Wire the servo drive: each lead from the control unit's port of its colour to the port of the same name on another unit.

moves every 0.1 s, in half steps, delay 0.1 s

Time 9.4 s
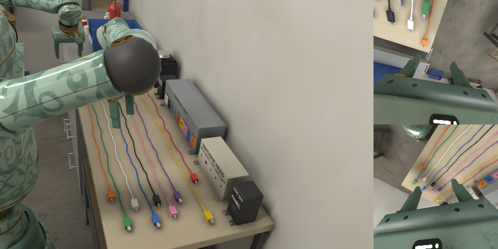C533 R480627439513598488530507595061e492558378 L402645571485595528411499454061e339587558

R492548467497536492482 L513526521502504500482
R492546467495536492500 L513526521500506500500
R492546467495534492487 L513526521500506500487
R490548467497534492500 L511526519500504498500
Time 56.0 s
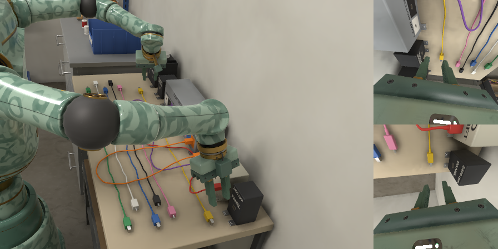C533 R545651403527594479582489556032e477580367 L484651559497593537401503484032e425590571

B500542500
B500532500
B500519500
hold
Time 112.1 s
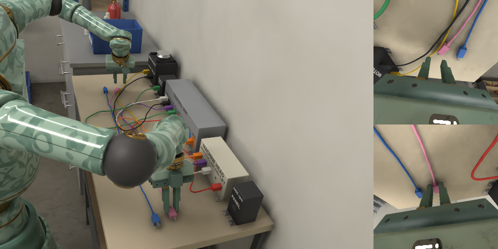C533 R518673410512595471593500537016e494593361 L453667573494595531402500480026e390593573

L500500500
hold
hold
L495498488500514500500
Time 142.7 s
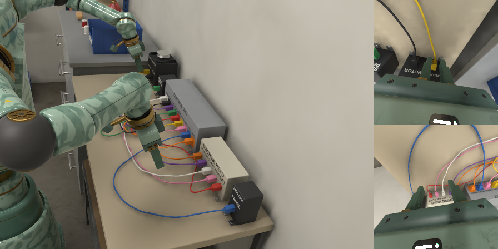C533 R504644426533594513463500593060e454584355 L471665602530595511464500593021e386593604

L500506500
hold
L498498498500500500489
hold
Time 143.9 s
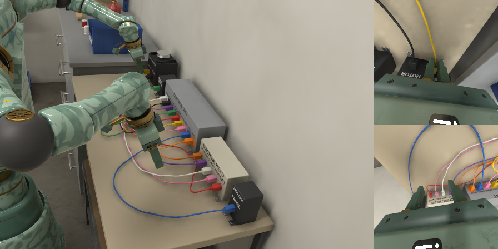C533 R504643426533593513463500593060e454584355 L472668603528596510463501593009e389594602

L533498512
hold
L529498512
L518498507
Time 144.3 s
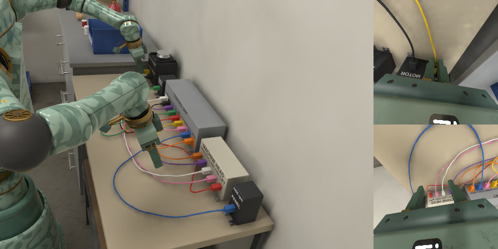C533 R503643426533593513463500593060e454584355 L472668603526596510463501593009e391594602

L504500500505500492511
L496500498
L492496495
L488478495
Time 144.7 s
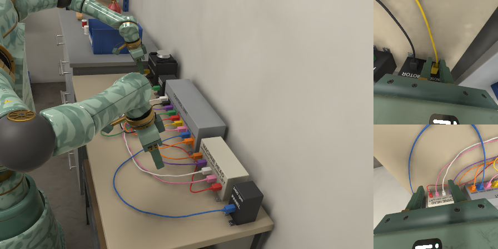C533 R505644426533594513464500593060e454584355 L472668603528595511463500593020e389594603

L486460497
L482448495
L480448493
L486466495
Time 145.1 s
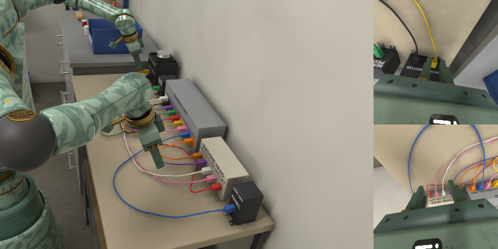C533 R504644426533594513463500593060e454584355 L469659602529595512463500593020e384591604

hold
hold
hold
L484472493
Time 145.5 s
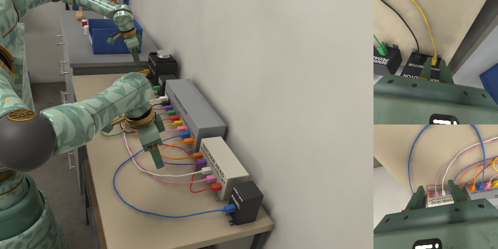C533 R504644426533594513463500593060e454584355 L467657601529595511463500593020e382589605

L465444486500500500517
L441438478
L426448473500500500526
L414466468
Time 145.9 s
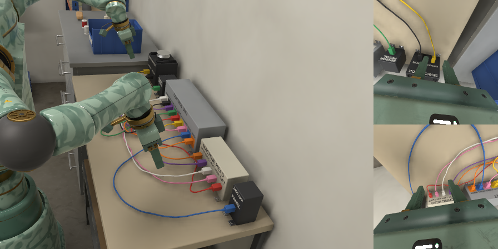C533 R504644426533594513463500593060e454584355 L458647598529595512463500593052e375586606

L410484466
L424500471
L447506480
L473504490
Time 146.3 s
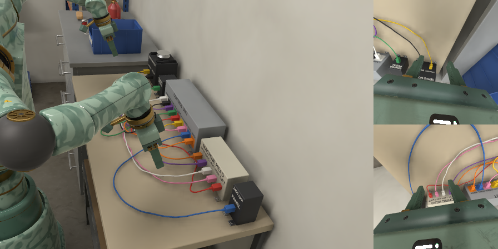C533 R504644426533594513463500593060e454584355 L442644591530595512463500593058e359587607

L490502495498500502503
hold
L500500500500500500500
hold
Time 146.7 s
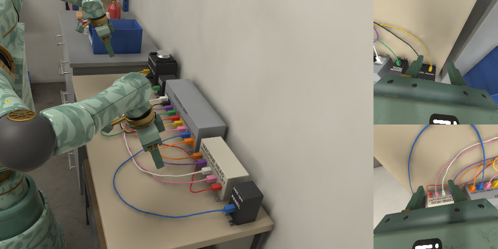C533 R504644426533594513463500593060e454584355 L440644590529595511463500593061e356588607

hold
hold
hold
hold
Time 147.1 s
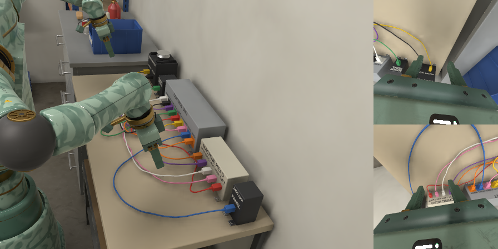C533 R504644426533594513463500593060e454584355 L440644590529595511463500593061e356588607

hold
hold
hold
hold
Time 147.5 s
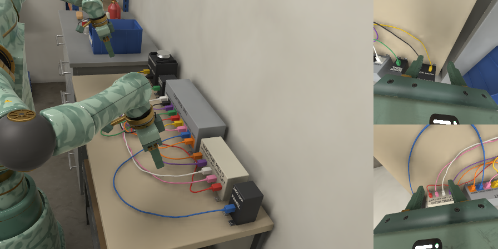C533 R504644426533594513463500593060e454584355 L440644590529595511463500593061e356588607

done
